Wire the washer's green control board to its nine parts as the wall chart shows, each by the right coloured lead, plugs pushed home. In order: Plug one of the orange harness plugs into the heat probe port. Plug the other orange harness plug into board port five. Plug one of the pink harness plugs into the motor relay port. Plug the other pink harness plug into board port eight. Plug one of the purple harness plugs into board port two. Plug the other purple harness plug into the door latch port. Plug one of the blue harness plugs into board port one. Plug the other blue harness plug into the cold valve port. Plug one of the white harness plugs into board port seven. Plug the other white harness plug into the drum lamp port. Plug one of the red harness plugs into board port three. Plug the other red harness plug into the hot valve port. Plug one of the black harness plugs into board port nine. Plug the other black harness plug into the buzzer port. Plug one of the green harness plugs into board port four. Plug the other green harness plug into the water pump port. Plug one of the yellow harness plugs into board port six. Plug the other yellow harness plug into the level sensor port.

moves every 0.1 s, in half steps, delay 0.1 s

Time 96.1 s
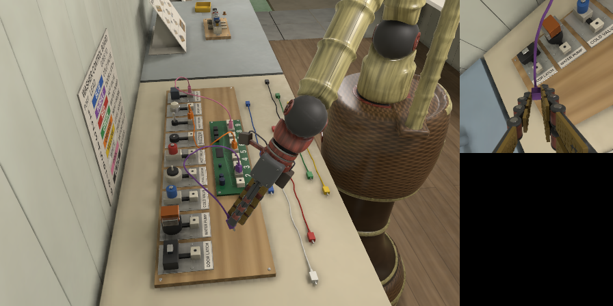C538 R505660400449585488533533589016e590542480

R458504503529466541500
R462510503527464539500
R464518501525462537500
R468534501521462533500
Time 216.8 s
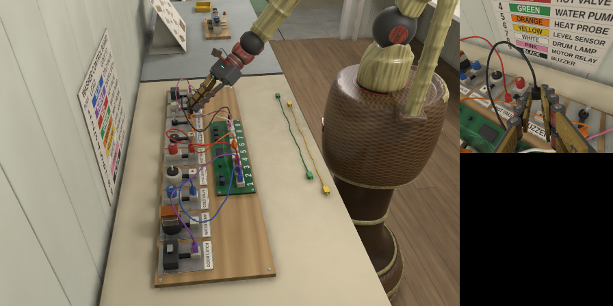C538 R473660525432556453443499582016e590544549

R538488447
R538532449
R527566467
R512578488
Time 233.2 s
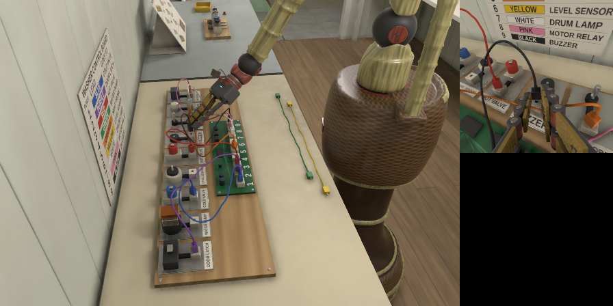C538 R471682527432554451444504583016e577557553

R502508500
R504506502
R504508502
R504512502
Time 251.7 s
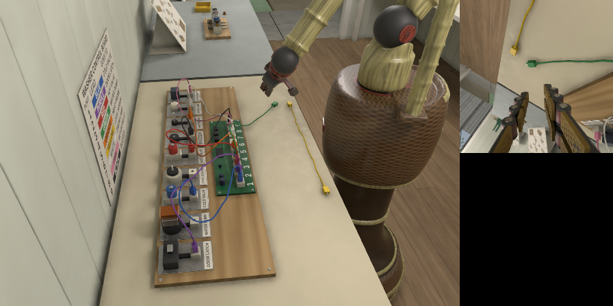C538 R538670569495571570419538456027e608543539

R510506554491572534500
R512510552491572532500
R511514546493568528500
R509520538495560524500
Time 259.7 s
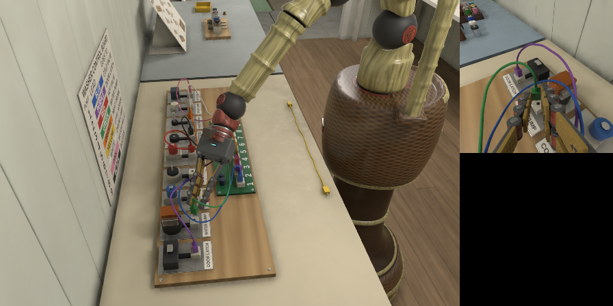C538 R481677429468558425408500539016e572566516

hold
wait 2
R500500502
R500504502498500500500
R500508502
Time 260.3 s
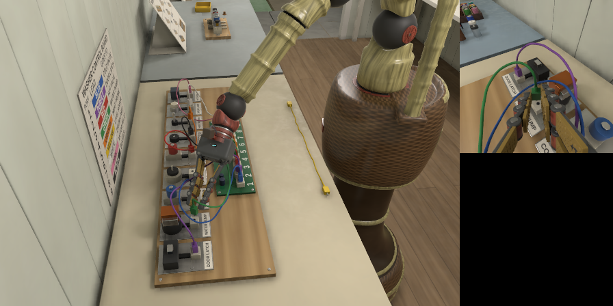C538 R481678429468558425408500539016e572567516

R500508502
R500506502
R502506502
R502508502
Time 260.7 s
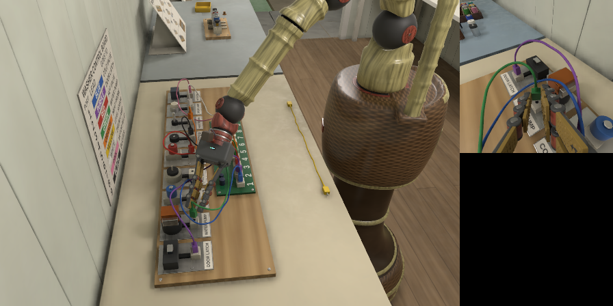C538 R480680429468558425408500539016e571569516

R504508502
R504506502
R504506502
R504510502
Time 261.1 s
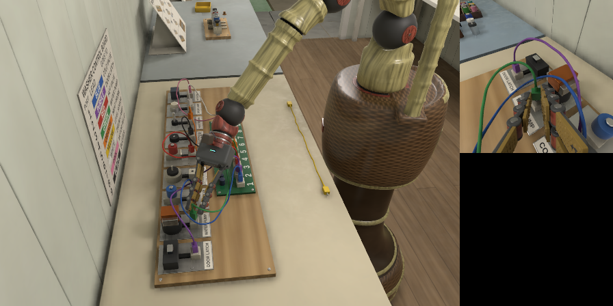C538 R480682429468557425408500539016e571571516

R504512502
R506514502
R506518502
R506520502e488510492
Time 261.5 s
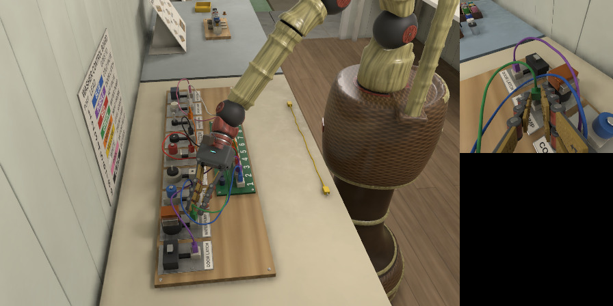C538 R480683429468556424408500539016e570572516

R506522502e486506492
hold
R506510502
R506506502
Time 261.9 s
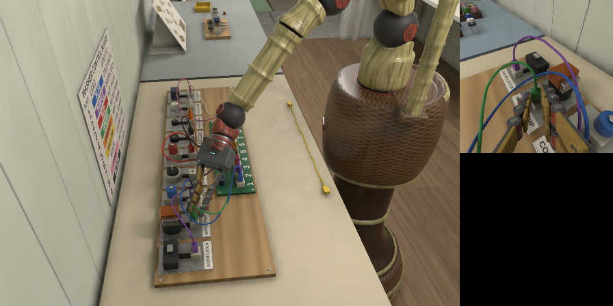C538 R480684429468556424408500539016e569572515

R504502502
R504498502
hold
hold
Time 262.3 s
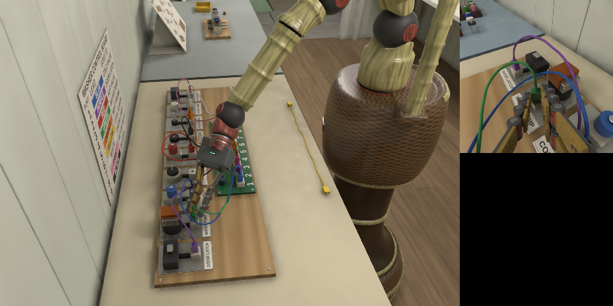C538 R480684429468557424408500539016e569571515

R504498502
R504498502500500500511
hold
hold
hold
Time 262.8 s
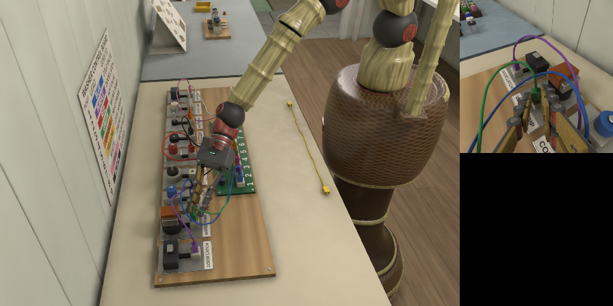C538 R480684429468557424408500539016e570571515

hold
hold
hold
hold
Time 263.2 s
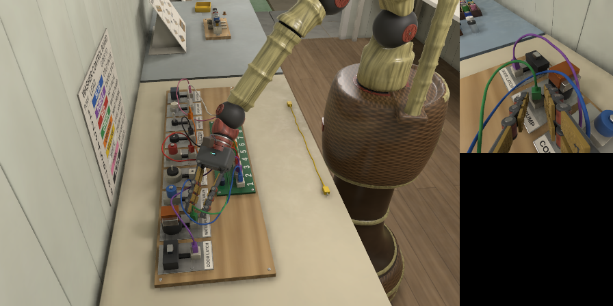C538 R480685429468557424408500539027e570571515

hold
hold
hold
hold
R502494502
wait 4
R508484510
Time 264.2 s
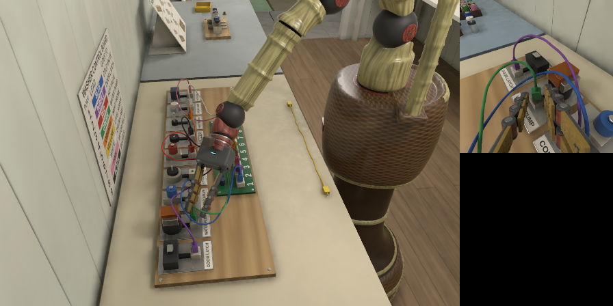C538 R480684429468557424408500539027e570571515

R511470522500500502500
R517442535502496506500
R523420541504492510500
R525396541508486516500
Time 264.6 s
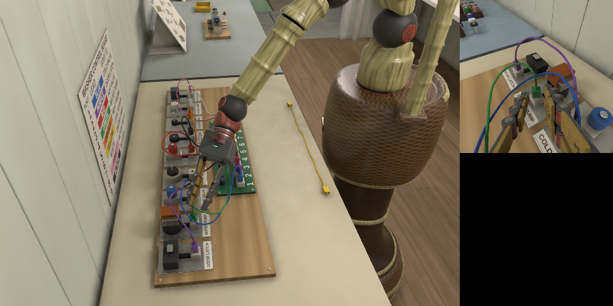C538 R481681432468557425408499539027e573566518

R527386535509482522500
R529380529511476528500
R535386525515470534500
R539394523519464543500
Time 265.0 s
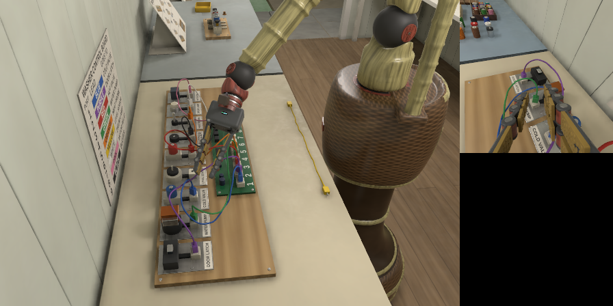C538 R487656441467556424406481526027e585551526

R547406523521458549500
R557424524522454553500
R565442522524452555500
R569460520526452557500
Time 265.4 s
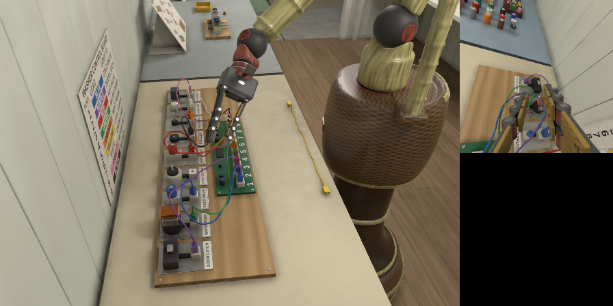C538 R497637446469556423416447495027e600541533

R569472518526450557500
R571484518528448555500
R573492518528446555500
R575500518526446555500
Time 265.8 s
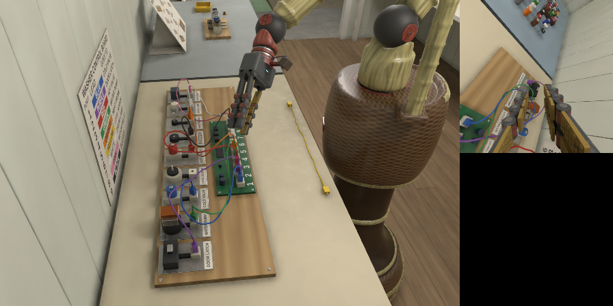C538 R511631450472559424452423458027e615540539

R577506518526446553500
R579510518527444551500
R581514518527444549500
R581520518525442549500
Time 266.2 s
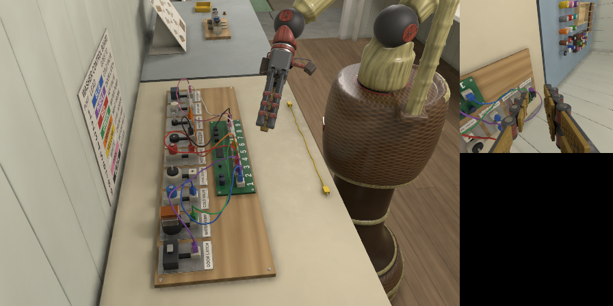C538 R527633454477563426505425435027e627539544

R581526520525442547500
R581532520525440545500
R583536518523438543500
R581542518521438541500
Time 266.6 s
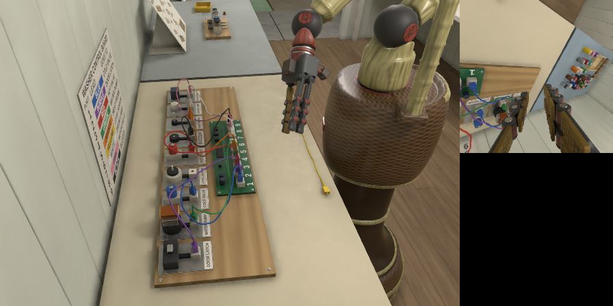C538 R542637457483568429550444434027e636539548

R581550520521438539500
R579560520519438535500
R573570518517440533500
R564586516515442528500
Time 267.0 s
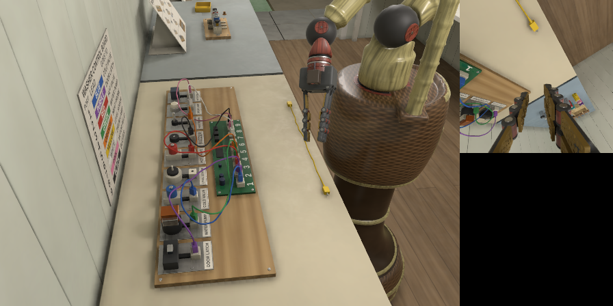C538 R561650462493575435591477464027e640540551

R554596514513448522500
R538600511510460516500
R524594507506472512500
R514578506504482508500
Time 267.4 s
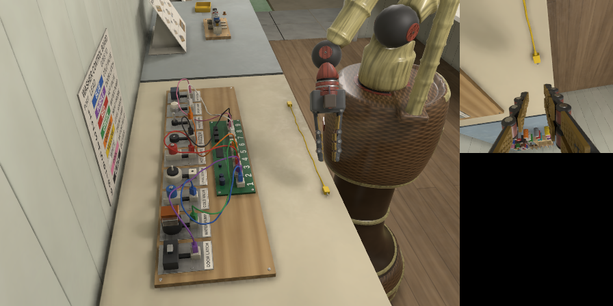C538 R572670464503581441600496499027e630539545

R508562506502490504500
R504540504500496502500
R502526504
R502510502500500502500
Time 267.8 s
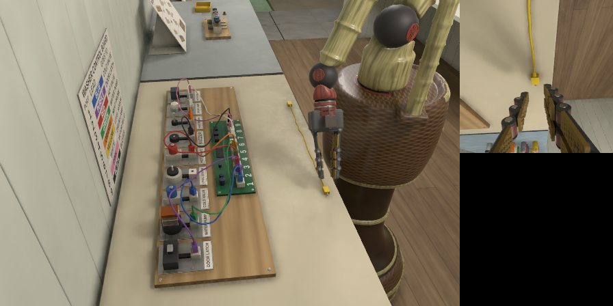C538 R573683465506582443600499509027e617540536

R502500502
hold
hold
R500502500
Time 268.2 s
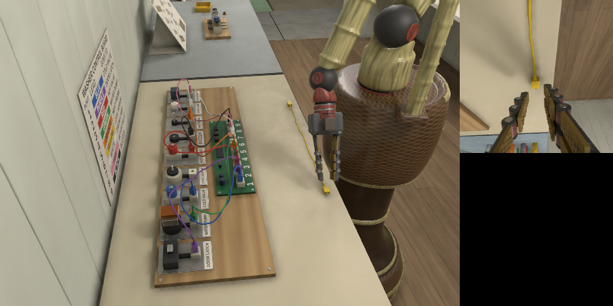C538 R573686465505582443600500509027e615541535

R500508498
R500518496
R500522496
R500524500500498500500
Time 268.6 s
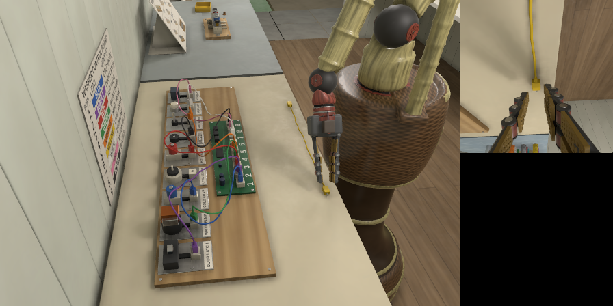C538 R573688464505582443600500509027e613542533

R500518500
R502512502
R504506502
hold
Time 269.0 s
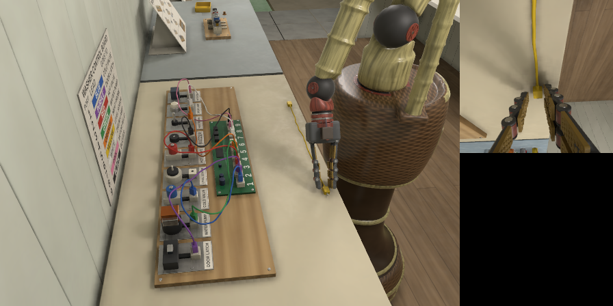C538 R572693464506582443599500510027e608544530

hold
R502500502500500500473e492500494
hold
hold
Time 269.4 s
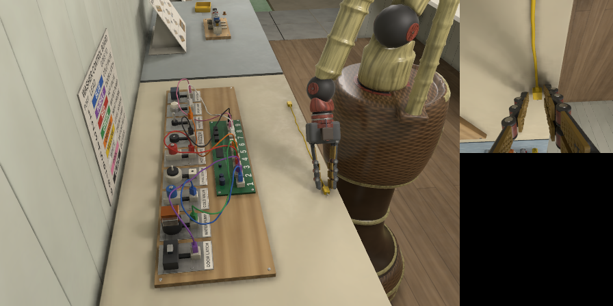C538 R573693464506582443600500510027e607544530

hold
hold
hold
hold
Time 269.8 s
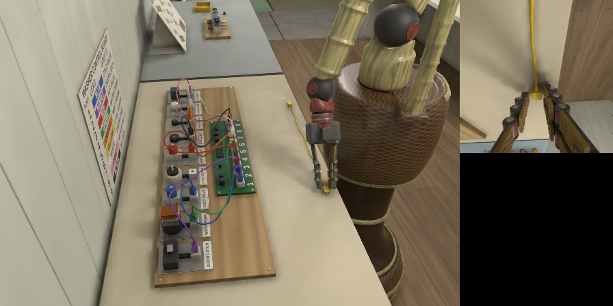C538 R573693464506582443600499510022e607543529

R500498500
hold
hold
hold
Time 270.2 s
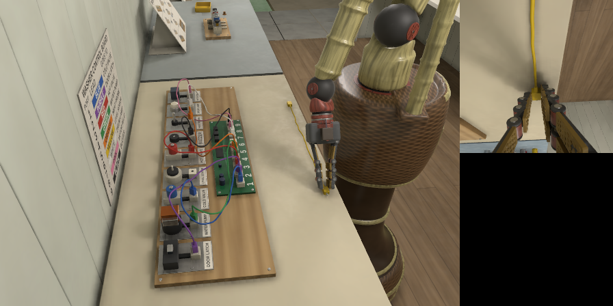C538 R573693464506582443600499510016e607543529

hold
R502484502
R502466508500498500500
R499444524504492500500
R497430542508484500500
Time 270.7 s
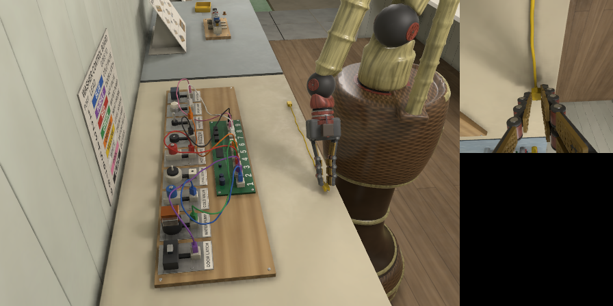C538 R573691464506582443599500510016e608541531

R494430564516476502500
R488442582524468503500
R481456587532464505500
R475468585538464507500
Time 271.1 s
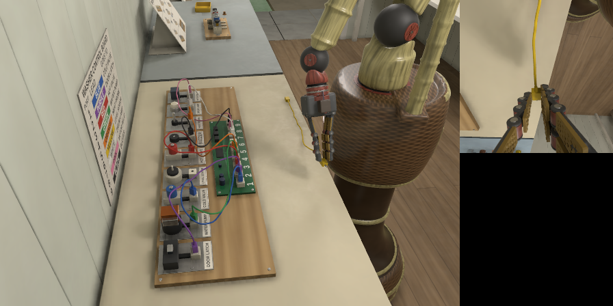C538 R571676479513589456596500529016e609527534

R472476579544466511500
R468480573546470515500
R464484565545472519500
R460486559545472521500
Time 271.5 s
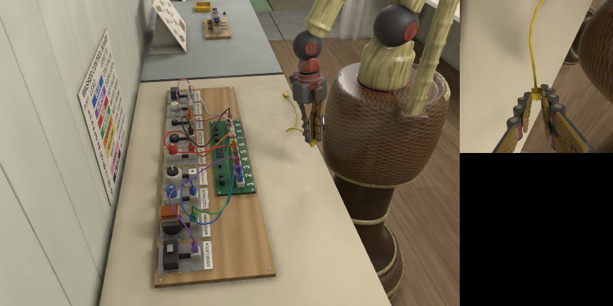C538 R565672494513598483588497548016e605516532

R456490553545472525500
R455490547543474531500
R453492541541474533500
R449492537539474535500
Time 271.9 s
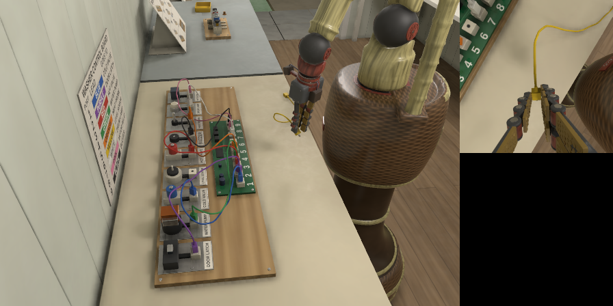C538 R556670505496599515577493563016e605514528

R445494530535472539500
R443494526533470541500
R441496520529466541500e499534478
R438496514523462539500
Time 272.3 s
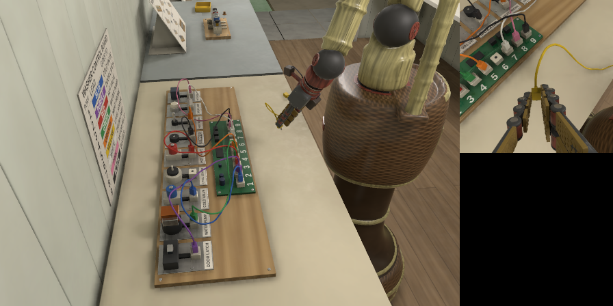C538 R544669512466587536565494576016e607520524

R436498510519460537500
R434500508513456534500
R432502504507452532500
R432504500503450526500
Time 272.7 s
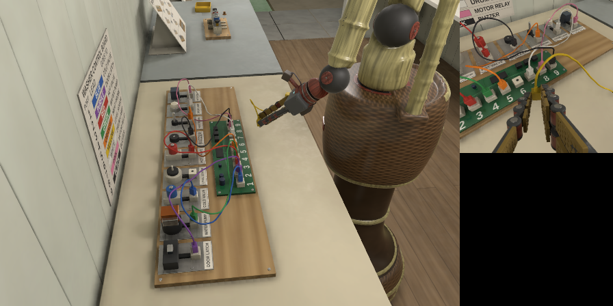C538 R528670514433567531538496592016e608528524

R436510496501452520500e495538530
R442514494498454512500e475526521
R454518495498462506500e466520515
R462518497496472504500
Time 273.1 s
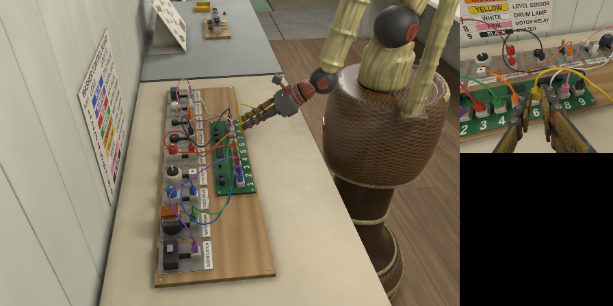C538 R514673513419558506506499600016e606537530

R476518501498484502500e470518505
R488514502498492500500e468510495
R496506500500496500500e478506495
R500502502500498500500e492506498
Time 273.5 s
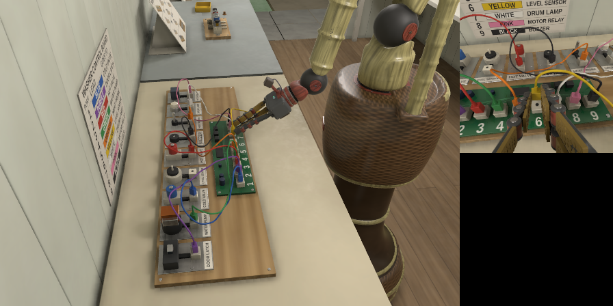C538 R509677513419558496496500600016e600540531

Re496502500
hold
hold
hold
R502502502
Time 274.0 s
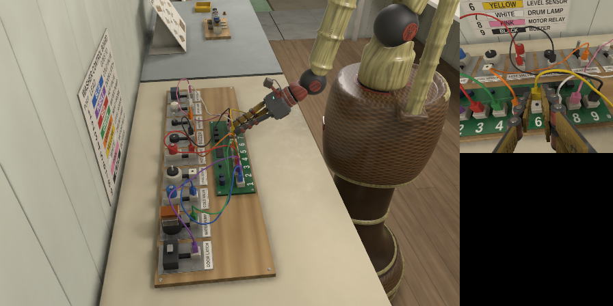C538 R509677513418558496495500600016e599540531

R504506502
R504508502498500502500
R502508502
R502508502
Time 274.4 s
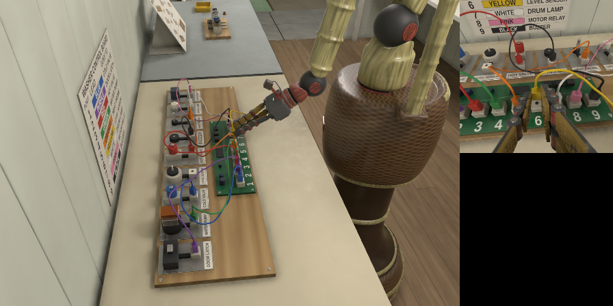C538 R509679513418558496495500600016e599541531

R502508502
R504508502
R504508502
R502506502
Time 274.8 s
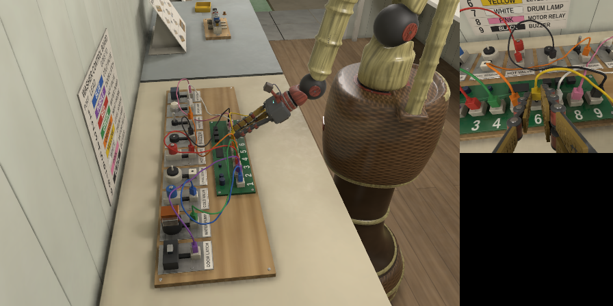C538 R509681513418557496495501600016e597543530

R502508502
R504510502
R504512504
R504514504
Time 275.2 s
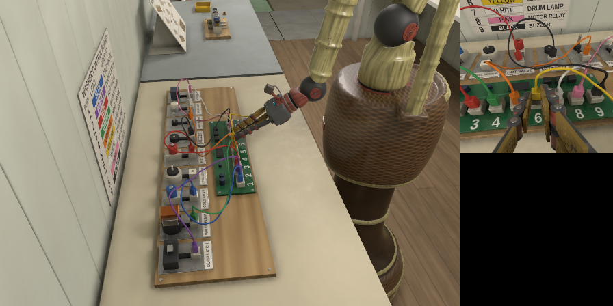C538 R509682513418556495495501600016e596545530

R504518504
R504520504
R504516504
R504514504
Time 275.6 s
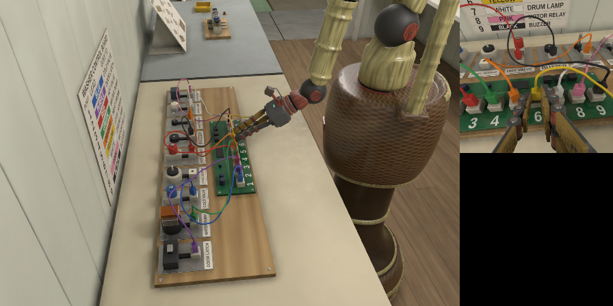C538 R509684513417555495495501600016e595547530

R504512504
R504508504
R502502504
R502500504
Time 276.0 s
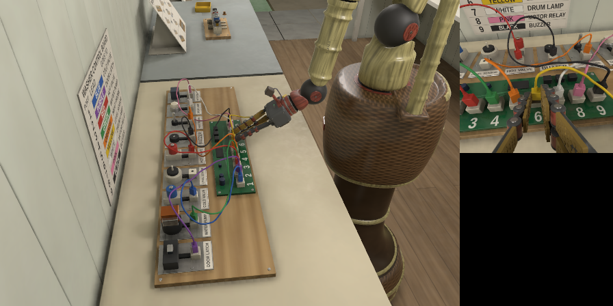C538 R509684513417555495495501600016e595547530

R502498504
hold
hold
R502496502500500500500
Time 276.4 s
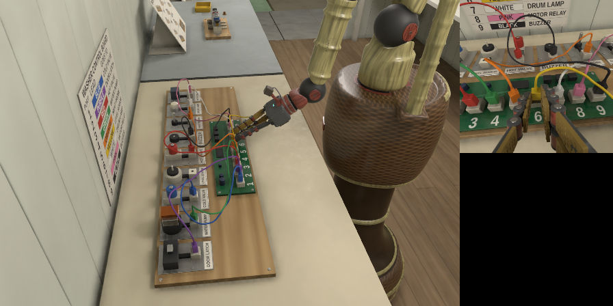C538 R509684513418557495495501600016e596546530

hold
hold
hold
R502496502500500500511
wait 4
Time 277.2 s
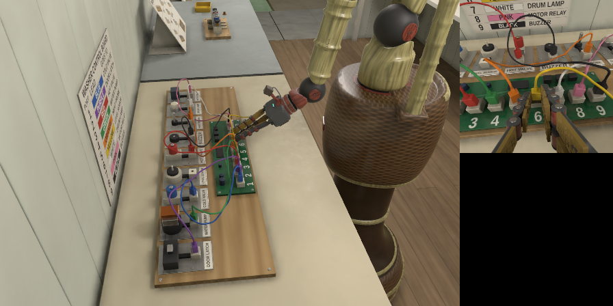C538 R509684513418557495495501600020e596545530

hold
hold
hold
R516490502500502500500
R530478505498506500500
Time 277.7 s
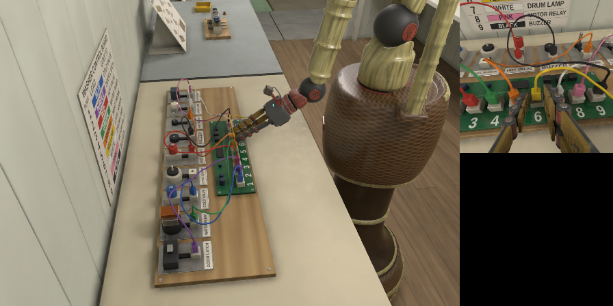C538 R509684513418557495495501600027e596545530

R548460509490516500500
R558446518478530501500
R557448528468548505500
R547456535460562507500
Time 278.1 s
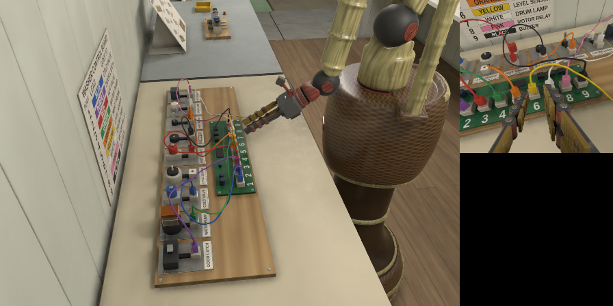C538 R520675516418557502511512599027e604538531

R537470539456568509500
R531478543454570513500
R529482547454570515500
R529484549455570517500
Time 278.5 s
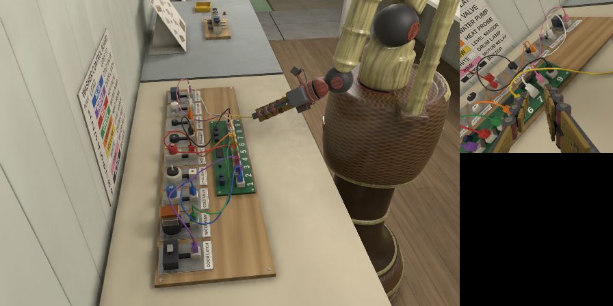C538 R527670524420555524552544574027e611534530

R529488551455570519500
R527492551457570523500
R527492551457568525500
R527494551459568525500
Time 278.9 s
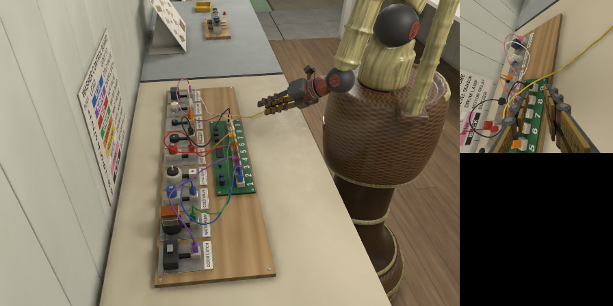C538 R532668533428555541568567530027e613534531

R527494551461570527500
R527496551463570529500
R526498553465570531500
R526498553465570533500
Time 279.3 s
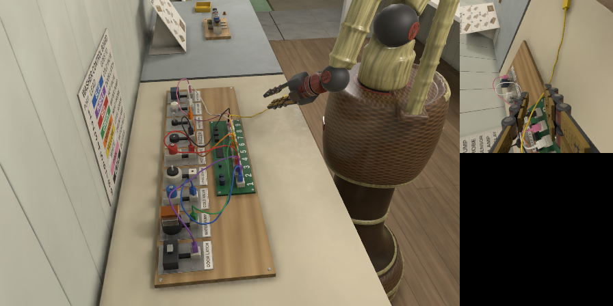C538 R537667543442557558555580476027e615535533

R527498551467570533500
R527498551471570535500
R527498551473570535500
R527500551475570535500
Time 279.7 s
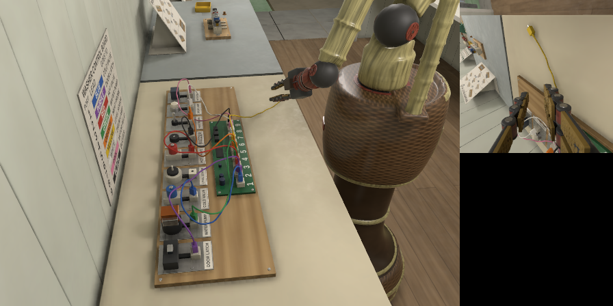C538 R543668554460560569512578439027e615537536

R527500551477570537500
R525500551479570537500
R525500551481570537500
R525502549483572536500
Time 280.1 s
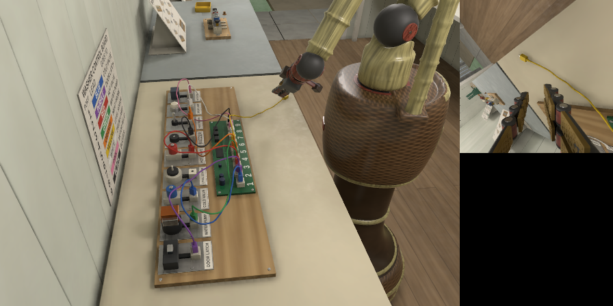C538 R548669566483566573451559436027e616538539

R527502549487572536500
R525504547489572536500
R525506547489572536500
R525506547491574536500
